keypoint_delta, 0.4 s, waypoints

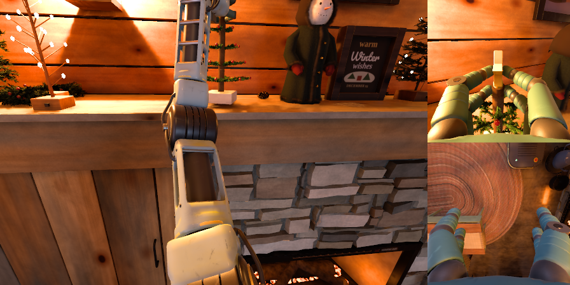R 369 372 -423, 0 100 -1, -7 1 100, 112, tips 19 -66 131, 19 66 131, -19 66 131, -19 -66 131. L 24 -169 699, 28 0 96, 96 0 -28, 6, tips 18 10 130, 19 -12 130, -19 -16 131, -19 15 131. Base. Head 86 20. Camera 880, 1 35 93, 100 -2 0

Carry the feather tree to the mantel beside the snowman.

R500500500500500500500499500 L503501497495499502506499499t500484492i501526484m501526487r501476488 B500500500 E500500
